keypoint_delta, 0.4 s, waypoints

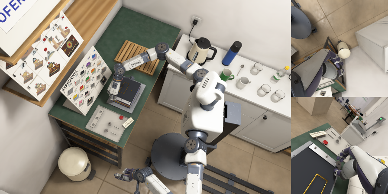R -63 1612 823, -3 100 -2, -31 -3 -95, 31, tips 15 24 124, 23 70 125, 6 70 125, -10 41 66, -22 39 59. L -22 1543 250, -93 31 19, -31 -95 4, 10, tips 15 -34 124, 24 -59 125, 7 -60 125, -10 -40 66, -21 -39 59. Camera 1703, 9 89 45, 100 -10 0

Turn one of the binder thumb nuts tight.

R496500501471499492539499503t500500500i500500500m500499500r500500500l500500500 L500500500501505499498497500i500500500m500499500r500500500l500500500
